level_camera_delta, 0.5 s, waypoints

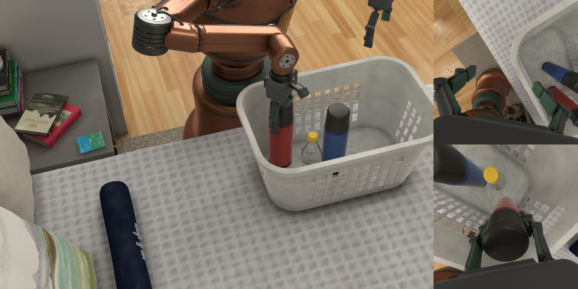R 111 1384 1333, 0 100 0, -51 0 -86, 71. L 432 1275 1596, 0 100 0, -51 0 -86, 138. Camera 1619, -5 74 67, 100 6 0

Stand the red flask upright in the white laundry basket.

R498542500500500500491 L500500501
